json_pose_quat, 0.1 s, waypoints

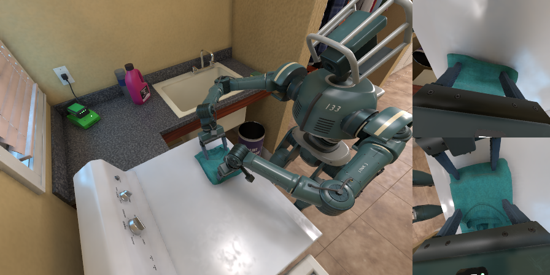R 489 -160 998, 0 39 -92, 100 -1 0, 91. L 489 -58 959, -1 -30 -95, 100 0 -1, 86. Base. Camera 761 340 1686, -29 -64 -71, -87 48 -8
{"right": {"position": [0.489, -0.160, 0.998], "rotation": [0.139, -0.696, -0.690, -0.141], "gripper": 0.091}, "left": {"position": [0.489, -0.058, 0.959], "rotation": [0.106, 0.699, 0.698, -0.111], "gripper": 0.086}, "base": [0.000, 0.000, 0.000]}

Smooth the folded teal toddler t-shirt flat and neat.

{"right": {"position": [0.488, -0.138, 0.994], "rotation": [0.158, -0.692, -0.686, -0.162], "gripper": 0.094}, "left": {"position": [0.489, -0.058, 0.954], "rotation": [0.105, 0.699, 0.699, -0.109]}, "base": [0.000, 0.001, 0.000]}
